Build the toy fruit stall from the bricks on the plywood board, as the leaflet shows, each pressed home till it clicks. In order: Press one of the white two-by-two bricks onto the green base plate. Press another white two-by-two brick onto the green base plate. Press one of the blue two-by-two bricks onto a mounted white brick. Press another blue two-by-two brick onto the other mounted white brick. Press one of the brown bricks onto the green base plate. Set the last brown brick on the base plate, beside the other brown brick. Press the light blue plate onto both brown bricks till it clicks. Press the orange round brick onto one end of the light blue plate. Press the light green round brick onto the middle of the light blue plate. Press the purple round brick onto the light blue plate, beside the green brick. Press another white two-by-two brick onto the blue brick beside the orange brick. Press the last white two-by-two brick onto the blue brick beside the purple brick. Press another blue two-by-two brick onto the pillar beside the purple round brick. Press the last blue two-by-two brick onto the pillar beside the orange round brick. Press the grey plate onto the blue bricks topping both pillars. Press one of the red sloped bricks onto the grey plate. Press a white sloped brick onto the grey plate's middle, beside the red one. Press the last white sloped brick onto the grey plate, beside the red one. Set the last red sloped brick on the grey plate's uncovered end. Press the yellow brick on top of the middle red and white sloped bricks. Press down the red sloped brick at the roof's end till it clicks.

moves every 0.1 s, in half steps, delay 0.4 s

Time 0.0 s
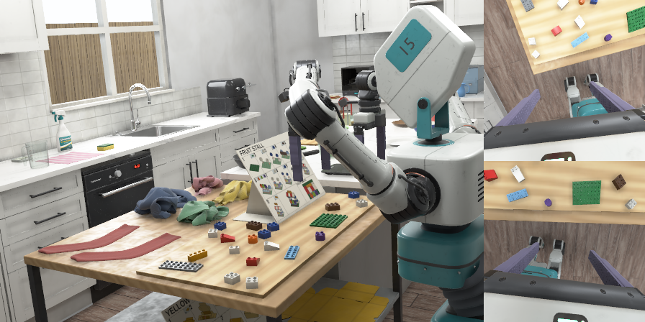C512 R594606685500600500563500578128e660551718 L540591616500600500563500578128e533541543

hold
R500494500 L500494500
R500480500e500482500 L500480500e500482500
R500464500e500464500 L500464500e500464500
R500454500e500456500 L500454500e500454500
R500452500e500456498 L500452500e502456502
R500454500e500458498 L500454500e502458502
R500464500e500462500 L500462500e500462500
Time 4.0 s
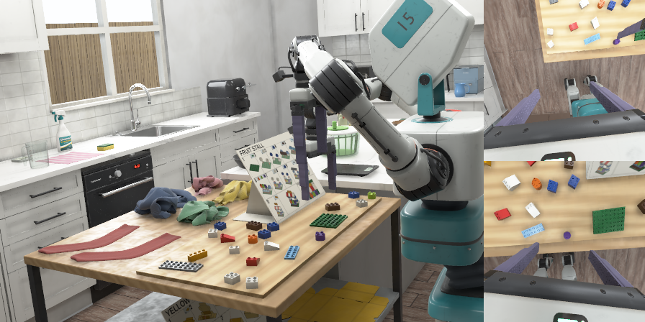C512 R548624680500600500566500575128e611546719 L539576595500600500543500590128e548526522

B500500571
B500500565
B500500557
B500500548
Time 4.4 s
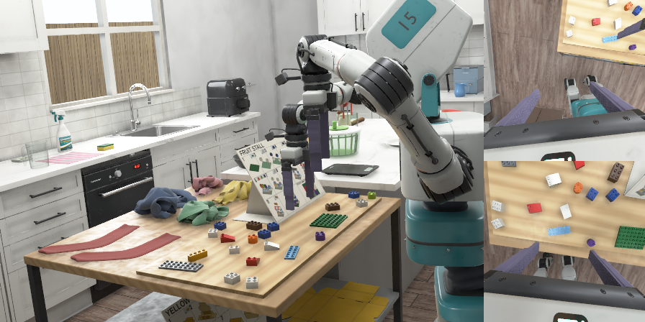C512 R532624658500600500547500588128e584546711 L543576573500600500521500598128e569526505

B500500537
R500500502 B500500526
B500500513
R500500504 L498498502 B505500509
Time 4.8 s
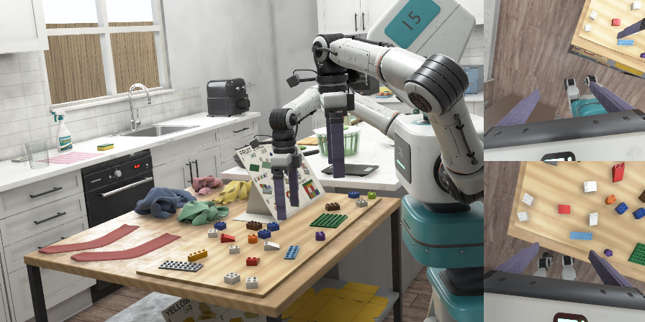C512 R523624639500600500531500595128e565546701 L549576558500600500504500600128e587526495

B517500520
R496502498 B531501538
L494504497 B541502551
B543502554
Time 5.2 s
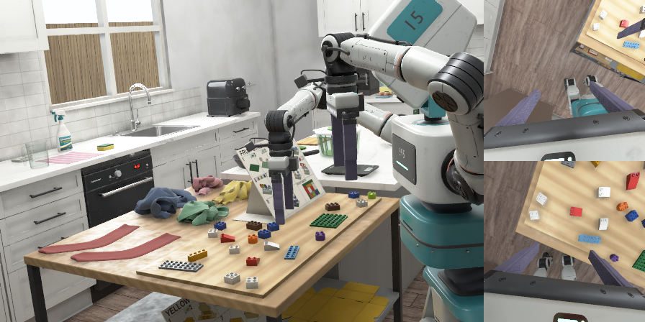C512 R521623634500600500526500597128e559546697 L551576553500600500498500600128e592526493

B537502546
B524501530
B509500512
R504496504 L504498504
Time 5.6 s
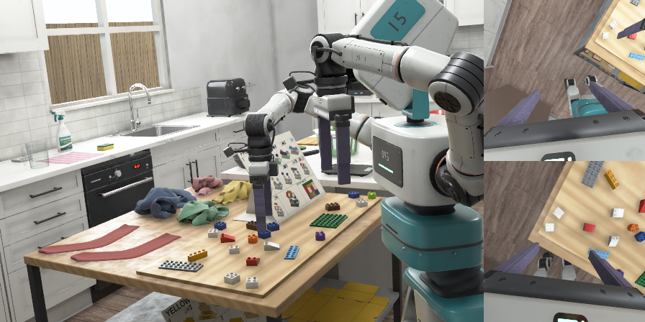C512 R501624617500600500512500599128e531546685 L542576541500600500485500599128e591526487

hold
hold
R498502498
hold
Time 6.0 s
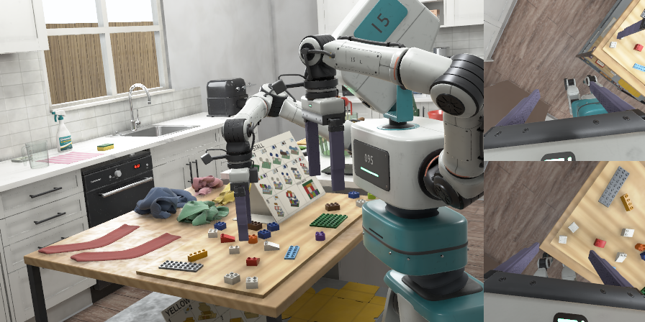C512 R494624609500600500507500600128e520546679 L539576537500600500479500598128e591526485

hold
hold
hold
R500524498500500500475
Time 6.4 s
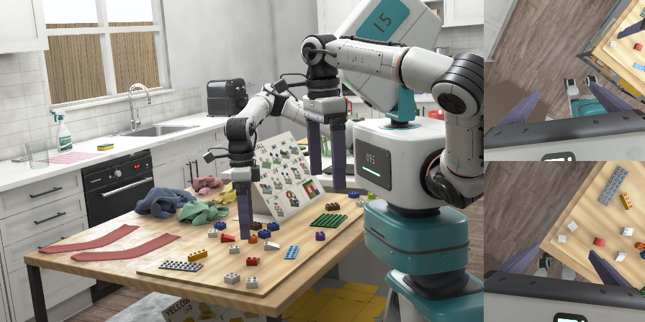C512 R495624610500600500507500600128e521546680 L539576537500600500479500598128e591526485

R502550496500498500460
R501574494500498500460
R499586492500498500460
R501592492500498500460e480534482
R501590492500498500460e482532482
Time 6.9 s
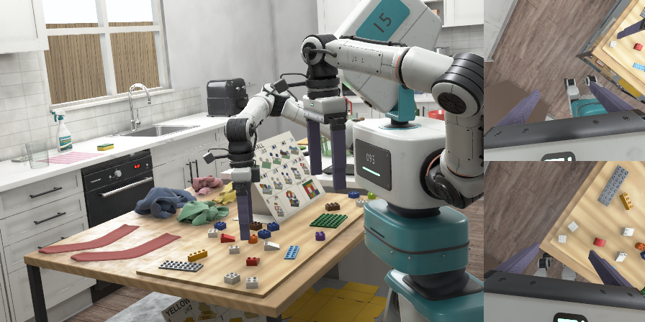C512 R495627610500600500507500600128e519548679 L539576537500600500479500598128e591526485

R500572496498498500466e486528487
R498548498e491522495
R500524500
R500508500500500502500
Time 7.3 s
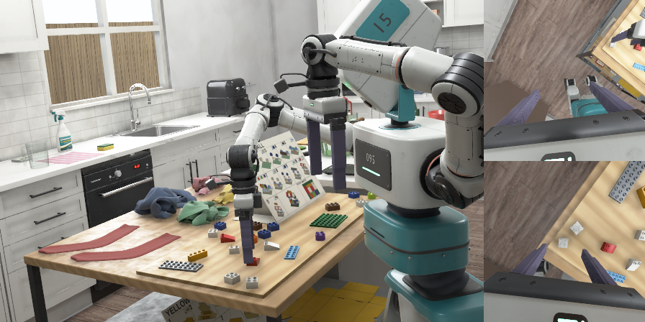C512 R495646608500600500505499600071e515556675 L539576537500600500479500598128e591526485

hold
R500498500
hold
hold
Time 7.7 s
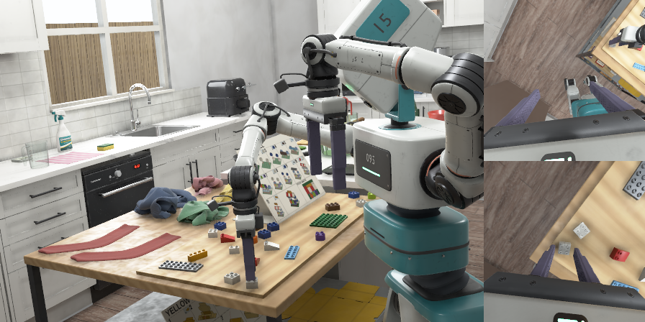C512 R495655607500600500505500600048e514559674 L539576537500600500479500598128e591526485

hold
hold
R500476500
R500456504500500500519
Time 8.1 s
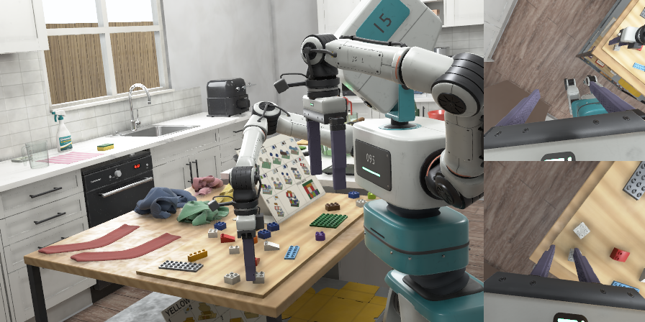C512 R495655607500600500505500600048e514559674 L539576537500600500479500598128e591526485

R504462516
R507480529500500500524
R510498539
R509508541
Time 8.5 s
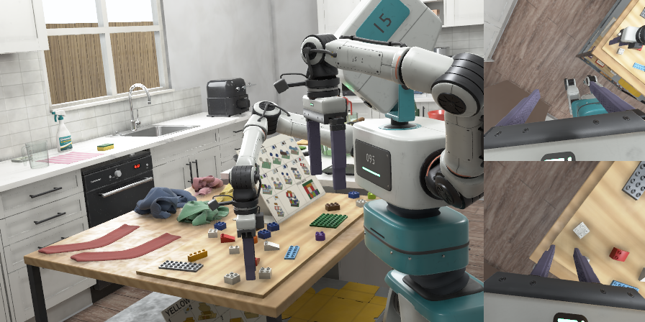C512 R494651607500600500505500600048e515557676 L539576537500600500479500598128e591526485

R505506528
R503502510
hold
hold
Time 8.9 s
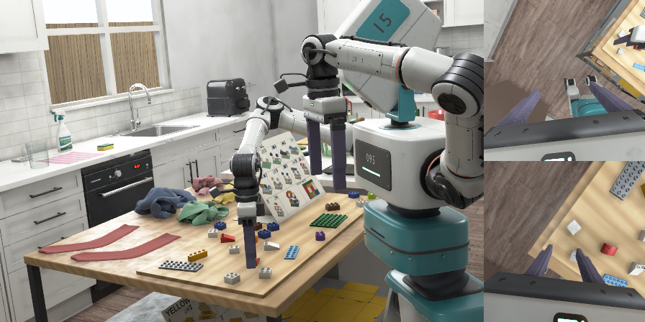C512 R496648614500600500505500600072e518556683 L539576537500600500479500598128e591526485

hold
R492498501500508498495
R484496500500520500488
R476500501500528500500
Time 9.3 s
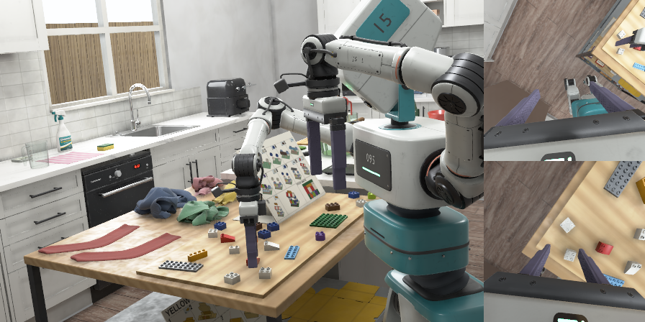C512 R497649616500600500505500600072e518556685 L539576537500600500479500598128e591526485

R470504501500534500480e497494488
R468506504500536500500e494498485
R468506502500536500496
R470512501500536500500
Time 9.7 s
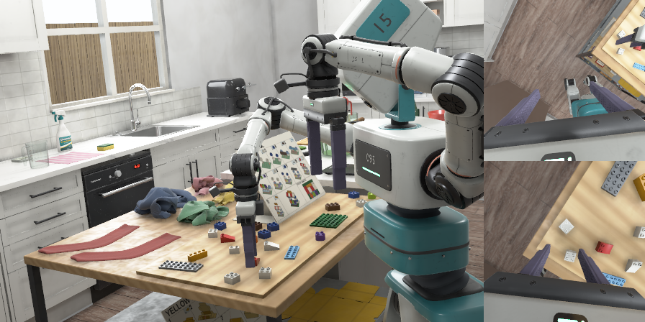C512 R494648616500600500514500599072e518557684 L539576537500600500479500598128e591526485

R470514501500536500500
R472514501500536500500
R474516501500534502500
R482516500500528502500
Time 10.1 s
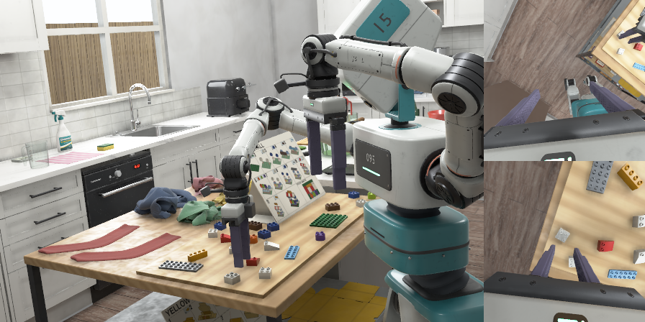C512 R488650617501600500540500591047e516557681 L539576537500600500479500598128e591526485

R490516501500518500500
R496510500500508500500
hold
hold
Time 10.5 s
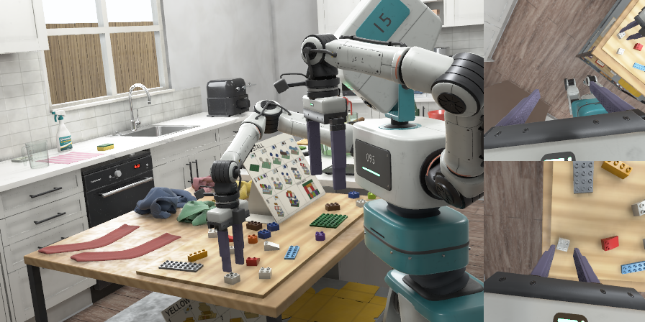C512 R482653617500600500563500578047e515559679 L539576537500600500479500598128e591526485

hold
hold
R500510500
R500522500
